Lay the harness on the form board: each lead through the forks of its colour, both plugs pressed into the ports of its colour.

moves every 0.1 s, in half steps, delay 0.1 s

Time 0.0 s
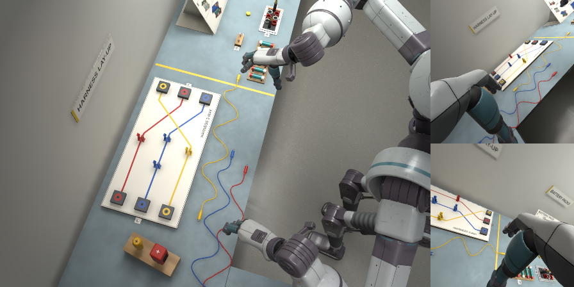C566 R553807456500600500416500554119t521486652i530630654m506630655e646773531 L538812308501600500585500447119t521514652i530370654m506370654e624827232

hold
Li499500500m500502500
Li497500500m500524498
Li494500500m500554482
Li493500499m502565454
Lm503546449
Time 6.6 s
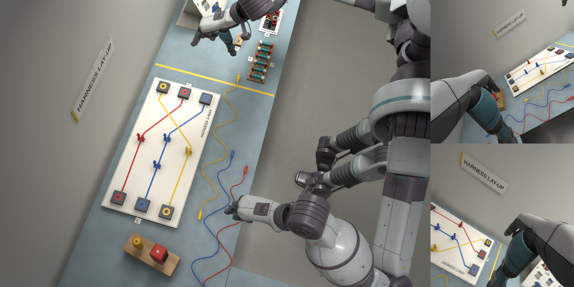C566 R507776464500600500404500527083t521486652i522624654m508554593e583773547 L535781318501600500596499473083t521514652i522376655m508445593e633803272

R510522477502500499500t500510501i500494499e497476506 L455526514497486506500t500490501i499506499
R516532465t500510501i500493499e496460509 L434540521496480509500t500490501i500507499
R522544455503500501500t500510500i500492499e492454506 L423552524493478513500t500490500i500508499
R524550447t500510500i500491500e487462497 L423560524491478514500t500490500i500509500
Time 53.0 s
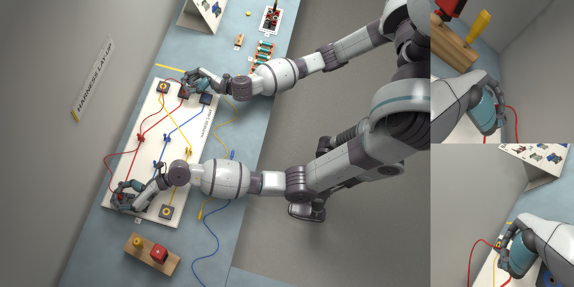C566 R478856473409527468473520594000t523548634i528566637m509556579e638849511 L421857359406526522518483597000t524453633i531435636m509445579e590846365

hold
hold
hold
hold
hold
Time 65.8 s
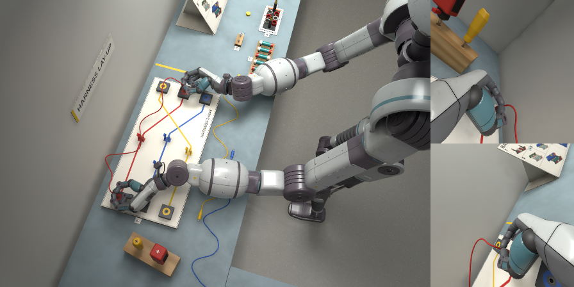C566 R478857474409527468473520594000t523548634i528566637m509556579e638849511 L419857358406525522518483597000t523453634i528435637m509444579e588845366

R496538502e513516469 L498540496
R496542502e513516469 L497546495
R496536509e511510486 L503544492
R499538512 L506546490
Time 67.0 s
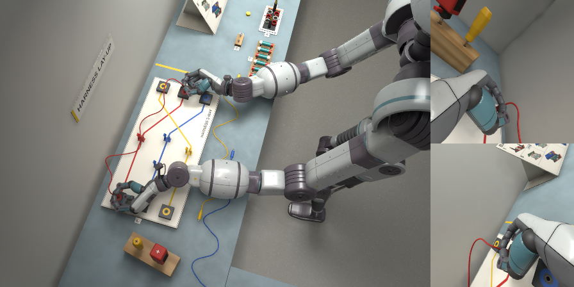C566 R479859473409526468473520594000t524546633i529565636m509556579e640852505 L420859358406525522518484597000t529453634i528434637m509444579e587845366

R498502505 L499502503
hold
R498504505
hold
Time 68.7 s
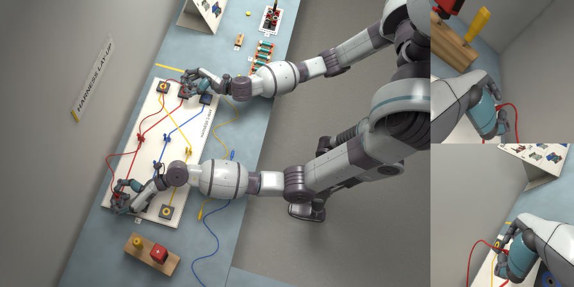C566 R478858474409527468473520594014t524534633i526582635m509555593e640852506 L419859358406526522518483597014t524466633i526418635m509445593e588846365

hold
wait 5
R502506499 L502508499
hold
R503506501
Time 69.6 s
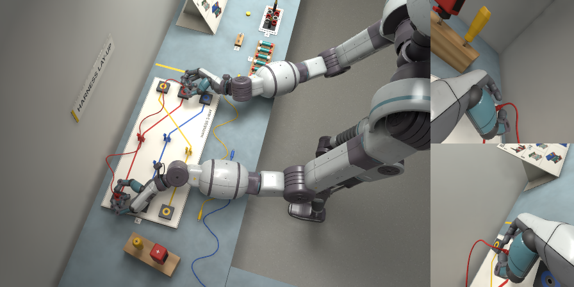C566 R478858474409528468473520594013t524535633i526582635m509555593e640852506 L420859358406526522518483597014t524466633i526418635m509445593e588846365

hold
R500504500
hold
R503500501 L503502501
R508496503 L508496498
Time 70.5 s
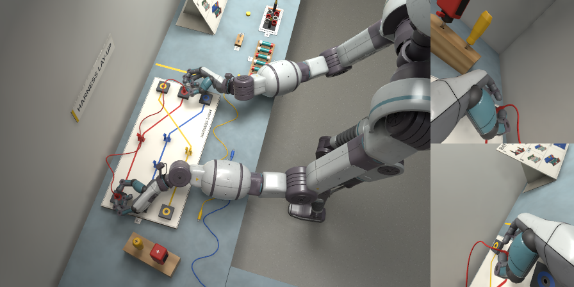C566 R481857475409528468473520594013t524535633i526582635m509555593e643852507 L423858357406527522518483597014t524466633i526418635m509445593e591847364

R528470476518486491500 L546470481484506481500
R528472467523482488500 L549474477480508474500
R525468462525478487500 L549472477477508469500
R524472459527478486500 L548470475475510468500e512488426
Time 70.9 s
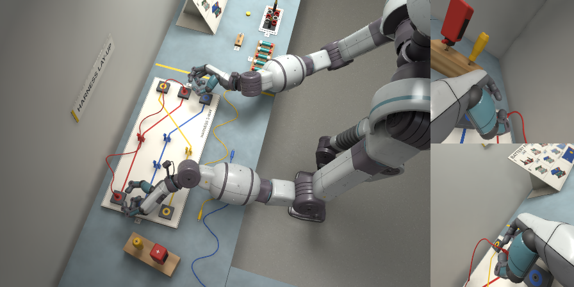C566 R488851471414537465466511593013t524535633i526582635m509555593e644850515 L432852353411540522520491598014t524466633i526418635m509445593e597849354

R524474459527478486500 L549474477475510468500e509484426
R524472459527478486500 L550474474476510467500
R525472458527476486500e471472540 L548472475476510467500
R523474457527476486500e467472537 L548474475477512469500
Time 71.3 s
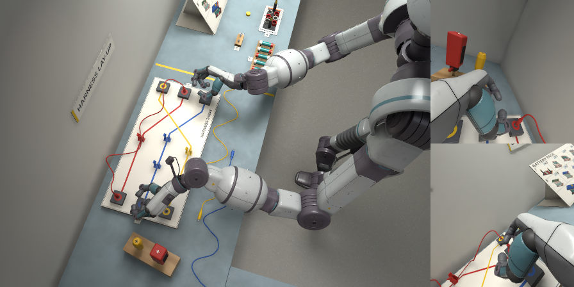C566 R494845461425553461451496587013t524535633i526582635m509555593e639844524 L444846348425564518526503597014t524466633i526418635m509445593e600845338

R524480459525478487500e466474531 L546478476478514471500
R524486456525480487500 L544484480484522474500
R526496455525480487500 L543488482491528478500
R527502452524480485500 L543490482495534482500
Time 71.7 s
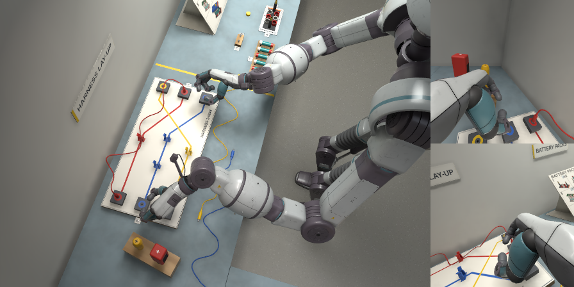C566 R499842454435565461440486579013t524535633i526582635m509555593e634841528 L453843344438577515536510593014t524466633i526418635m509445593e601842328

R527508452522480486500 L541490483499538485500
R525508453523480488500e471484504 L540494486499538485500e531458412
R525510453523480488500e470482502 L540494486501538484500
R525510453523480488500e468484499 L537492485501538484500
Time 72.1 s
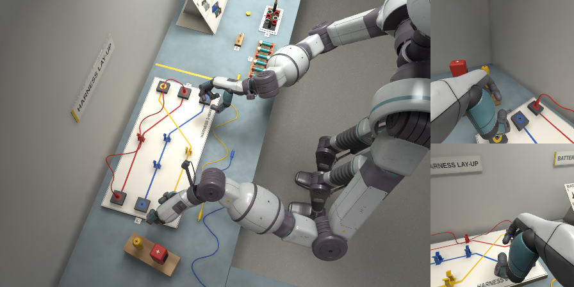C566 R505843444446577465428480567013t524535633i526582635m509555593e628838528 L462842342453584527558507581014t524466633i526418635m509445593e607836313

R527512452522480486500e467488492 L539494484501540484500
R527510452522482486500e465490489 L540496486501540484500
R524506451523482488500e463488485 L538492487502538486500
R526510450523480488500e464488483 L537492485501538484500
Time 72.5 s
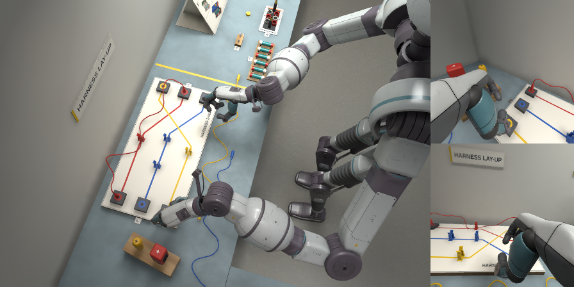C566 R510846435457586472418476553013t524535633i526582635m509555593e622836527 L471841340471588536578500562014t524466633i526418635m509445593e612826297

R527510452523480488500e463488481 L537494485501538484500
R527510452523482488500e461488477 L537494485501538484500
R525510453523482488500 L537496488500538487500
R524510456522482486500 L538498487497536490500
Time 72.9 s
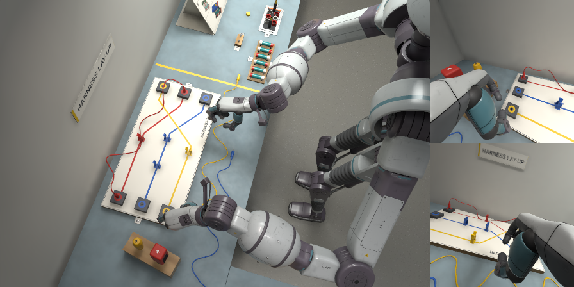C566 R516848426467593482411475537013t524535633i526582635m509555593e615833523 L480840338491591541591491540014t524466633i526418635m509445593e615815285

R524510459519484488500 L538502487493534495500
R518508466516488492500 L539508484488534502500
R516506469514488493500 L541516483483532506500
R514504475512490494500 L543520482481530512500
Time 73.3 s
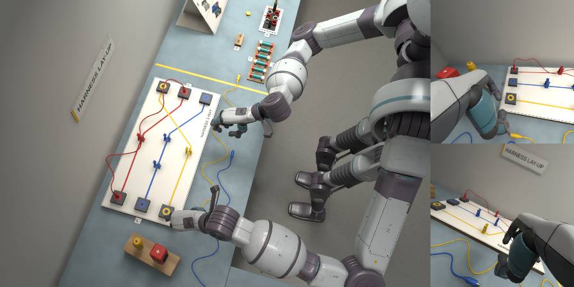C566 R521850418475597492405478524013t524535633i526582635m509555593e608832518 L489840335504593537598489517014t524466633i526418635m509445593e618807278

R514504475511492494500 L544520484481530515500
R515506477511492494500e481492485 L544522484479530515500
R512506476511492494500e479490486 L544522484479530515500
R510506477511490494500 L544524484479530515500
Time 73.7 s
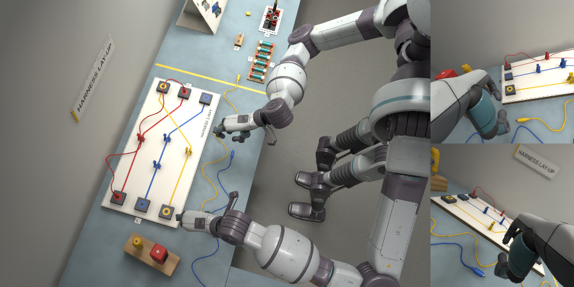C566 R525851413480598499403480516013t524535633i526582635m509555593e605831514 L498845331501597523600500496014t524466633i526418635m509445593e628804273

R514508475510490493500 L544524484479530515500
R513506477511492494500 L545524486479530515500
R515504477511492494500 L544522484481528515500
R512506476511492494500 L542522485481528515500
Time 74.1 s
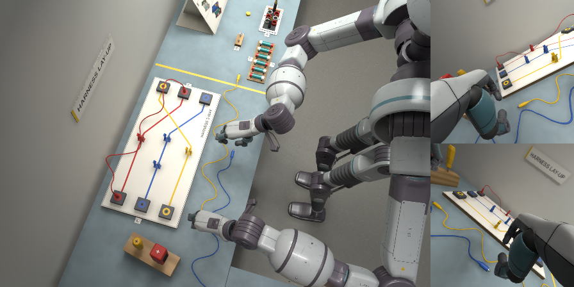C566 R528853408484598506402483508013t524535633i526582635m509555593e600829509 L507850327492599506596510472014t524466633i526418635m509445593e642800270

R510504479509492495500 L537520485482524514500
R507504487507494496500 L527516491487518509500
R504502491 L517510494493512504500
L505504497496506502500
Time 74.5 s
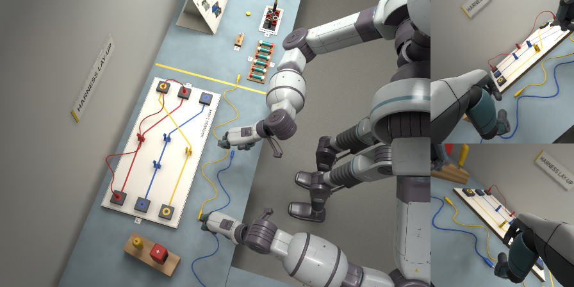C566 R530853405486598511401486502013t524535633i526582635m509555593e598829506 L513853324484599498590514458014t524466633i526418635m509445593e649798269

L502502499
hold
hold
hold
R502500499
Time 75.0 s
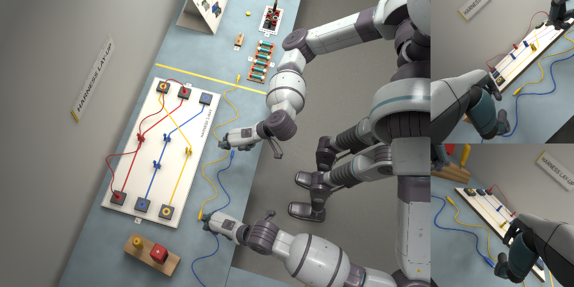C566 R530854404486598511401486502013t524535633i526582635m509555593e598829506 L514854324483598496588514455014t524466633i526418635m509445593e650797268

hold
R502496499 L498496501
hold
hold
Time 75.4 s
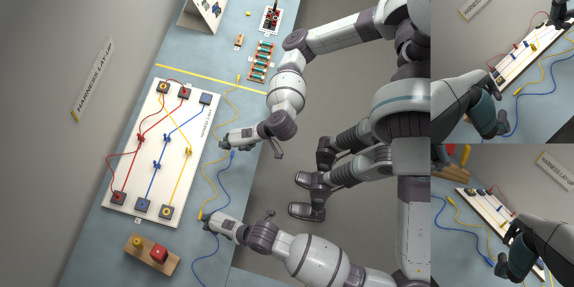C566 R530853404486598511401486502013t524535633i526582635m509555593e598829506 L514853324483598496588514455014t524466633i526418635m509445593e649797268

hold
R494514497
R488530495e499500498
R487554493
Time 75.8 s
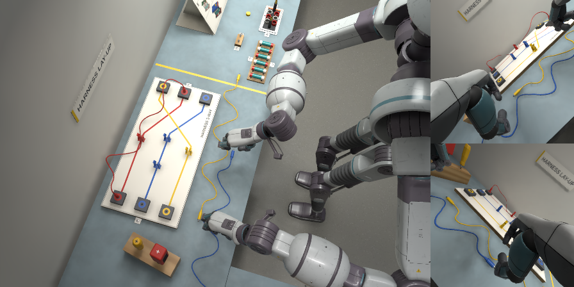C566 R529855404486598511401486502013t524535633i526582635m509555593e598829505 L514853324483598496588514455014t524466633i526418635m509445593e649797268

R488568495500498500500
R495572496
R497562499e517512502
R500548500e511508503
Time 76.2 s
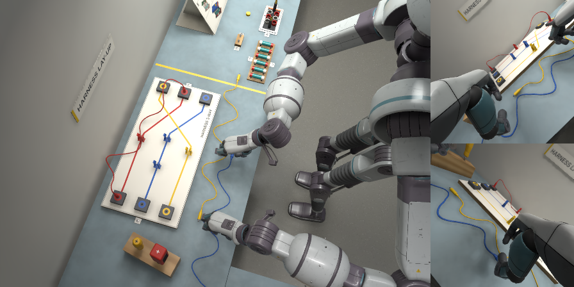C566 R528868403487598511401486501013t524535633i526582635m509555593e601831505 L514853324483599496588513455014t524466633i526418635m509445593e649797268

R500534500
R502524499
R500514500
R500508500
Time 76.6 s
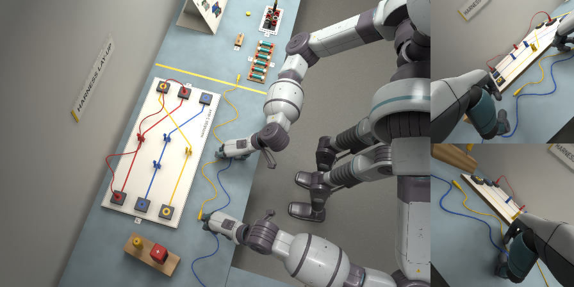C566 R528874403486598511401486501013t524535633i526582635m509555593e603833505 L514853324483598496588514455014t524466633i526418635m509445593e649797268

hold
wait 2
R498508501
R498510501t501499502
hold
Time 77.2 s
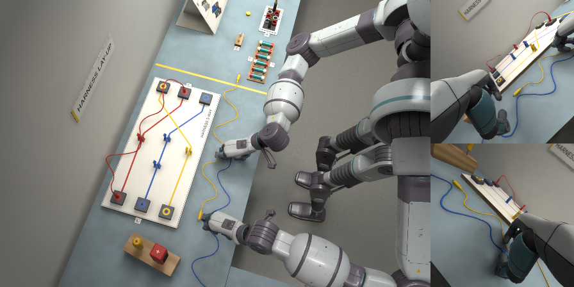C566 R528875403486599510401486501013t524535632i526582635m509555593e603833505 L514853324483598496588514455014t524466633i526418635m509445593e649797268

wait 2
R498508501t500502501i500497500
R498506501t500503501i500495500
Ri501495500
Rt501503501i501495500
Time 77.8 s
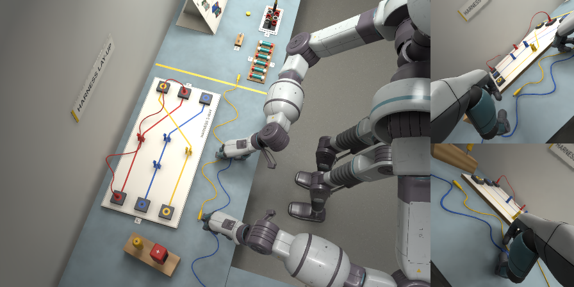C566 R528875403487599510401487501010t524536633i526579635m509555593e603833505 L514853324483598496588514455014t524466633i526418635m509445593e649797268

Ri501495500
Rt500502500i500495500
Rt500503500i500495500
Rt500503501i500495500
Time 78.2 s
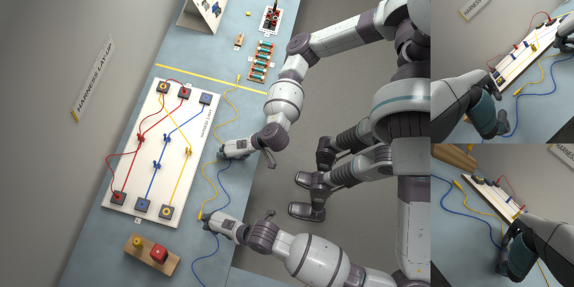C566 R528875403487599510401486501004t524539633i527573635m509555593e603833505 L514853324483598496588514455014t524466633i526418635m509445593e649797268

R498506501t501504501i501495500
Rt501504501i501495500
Rt501500501i500499500
Rt501501500i500499499m500500499
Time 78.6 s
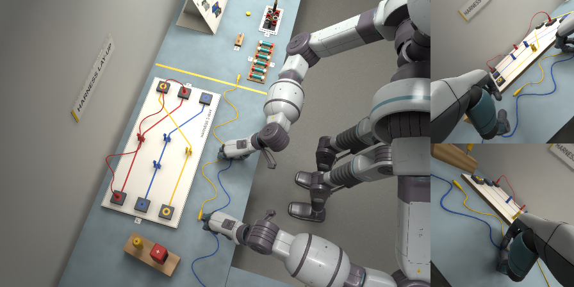C566 R528875403486599510401486501000t524542633i528567636m509555593e603833505 L514853324483598496588514455014t524466633i526418635m509445593e649797268

Rt500503499i500498498m500499496
Rt501504498i501496497
Rm500500496
Rt501505499i501496499m500500496
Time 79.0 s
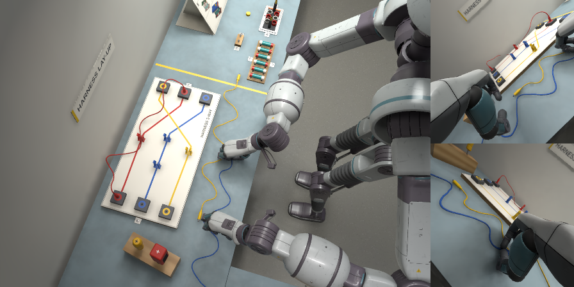C566 R528875403486599511401486501000t524543632i528566634m509554590e603833505 L514853324483598496588514455014t524466633i526418635m509445593e649797268

Rm500500496
Rt501509497i501492496m500500496 L496500500502498499500
R500502500t502515493i502485491m500500496 L490496503504494495500
R500500500t503518491i504483489m500500496 L480490506510488493500
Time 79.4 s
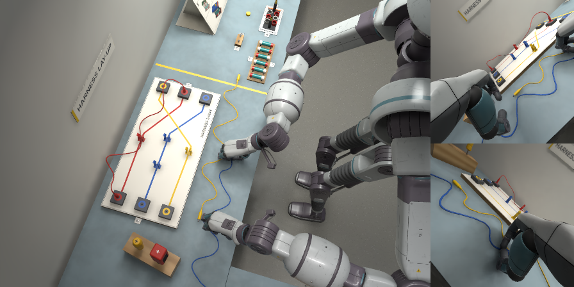C566 R528875403486598510401486501000t524544632i528565635m509554585e603833505 L514853324483599497589514456014t524466633i526418635m509445593e649797268

R500496500t503515493i503485491m500500497 L470484511514480488500
R500492500t502513495i502487492m500501498 L460480514518474486500
R500488500t502511496i502489494m500501498 L456478516519472485500
R500486500t502508497i502491495m500501498 L456478516521470485500
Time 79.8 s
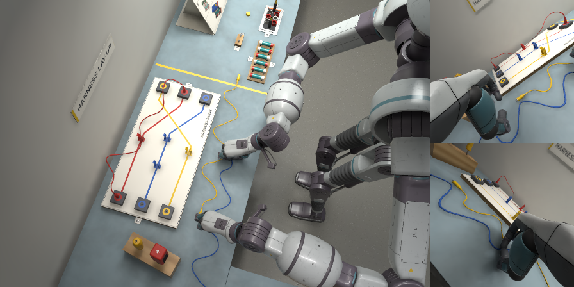C566 R528874403486598511401486501000t523546632i528564635m509554581e603833505 L509850326490599504594510468014t524466633i526418635m509445593e642799269

R500480500t502507498i500492496 L456478516521470485500
R503474505t502507497i499492495e490490507 L456476516521470485500
R507464514500502500500t502506498i500493496m500500501 L456478516521470485500
R517464534499504498500t502503499i501495497m500500503 L456478516521470485500
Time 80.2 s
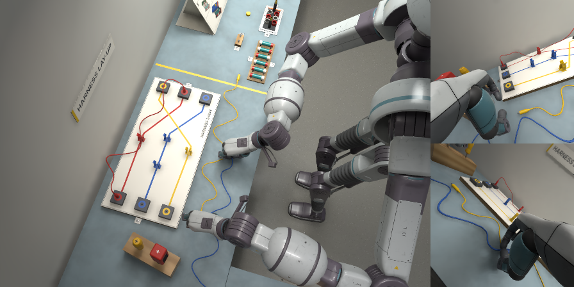C566 R528870403486598511401486501000t523546633i528564636m509555579e602832505 L500846330499598518599503490014t524466633i526418635m509445593e631802272

R530470554500506496500m500499504 L456478516521470485500
R540480574501506497500m500499504e529496564 L458480515519470485500
R546484584501508497500m500499504e536494574 L459480517519470488500
R550486591501508497500m500500503e542494577 L458484515517468494500
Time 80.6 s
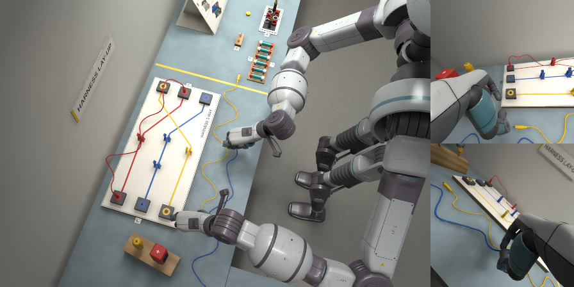C566 R533864413488599511401487504000t523545633i528564636m509554583e605831514 L491841334505594533599491510014t524466633i526418635m509445593e620805276

R550488591500510496500m500500503e548494576 L459492512512466501500
R550490591500510496500e551492577 L461500511505464506500
R550488591500510496500m500500502e555488575 L463502510502464512500
R548492592501508497500e556484577 L463506510501464515500
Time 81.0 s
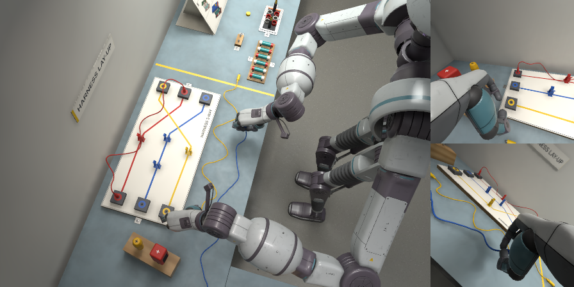C566 R543861431490599511401489511000t523545633i528564636m509554587e615830530 L482839337497591542594488532014t524466633i526418635m509445593e615810281

R541490596501508497500e556478577 L463506510499462516500
R537492598501508497500e558472578 L461506511499462516500
R533492598500508496500e560466577 L460504514499462516500
R531494599500508496500e562462576 L462506513499462516500
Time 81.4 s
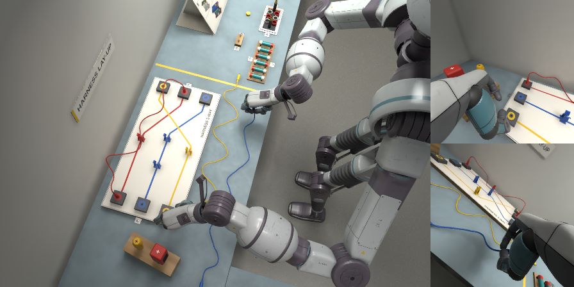C566 R553859453492599511402490517000t523545633i528564636m509554588e630824550 L473840339475589539581497558014t524466633i526418635m509445593e612823294

R529494600501508497500e566458576 L462506513499462516500
R531494599501508497500m500500499e570452574 L462508513499462516500
R531492599501506497500e571446572 L459506512499462516500
R532494596501506497500e572442569 L460508514498462514500
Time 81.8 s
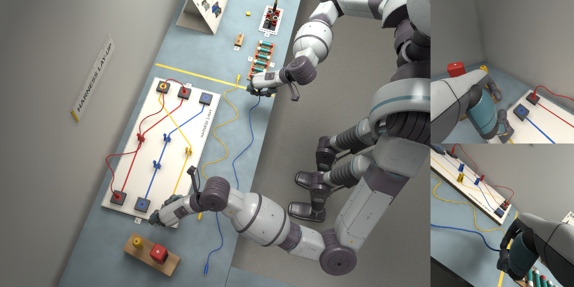C566 R558858471494599512403492521000t523545633i528564636m509554588e640817562 L465841341459585532566503575014t524466633i526418635m509445593e608831304

R530496593500506496500e569442563 L462510513498462514500
R523494578501506497500e558446551 L458508515499462516500
R519496558501506497500e543460536 L457514513502466517500
R512498532e524478521 L455518517508472520500
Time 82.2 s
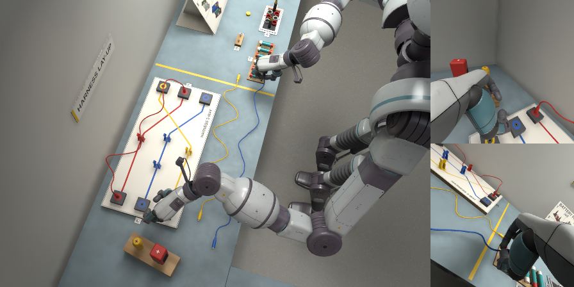C566 R564856489497599512403494525000t523545633i528564636m509554587e654805575 L456842343444580520543508590014t524466633i526418635m509445593e602839321

R505500513 L456524518516480526500
R499500503500500500500 L455528521519486528500
L453526522521488532500
L452528525524490533500
